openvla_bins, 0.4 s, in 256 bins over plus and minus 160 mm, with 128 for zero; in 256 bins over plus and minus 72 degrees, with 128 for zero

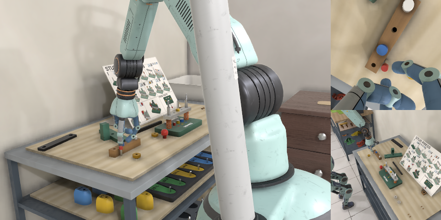R -144 97 1116, -11 93 34, 82 28 -49, 29, tips 0 29 102, 17 9 146, -17 9 146. Base. Camera 441, -3 -97 -25

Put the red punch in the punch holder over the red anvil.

121 131 129 128 128 127 52 128 128 128 128 128 128 128 128 128 128 128 128
